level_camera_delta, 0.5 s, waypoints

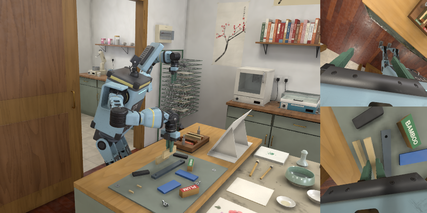R 84 642 1393, 0 100 1, 80 0 -60, 13. L 134 341 2154, 0 100 0, -25 0 -97, 110. Base. Camera 742, 1 26 97, 100 -4 0

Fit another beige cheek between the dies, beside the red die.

R554454599501558499495 L500500500 B500500500
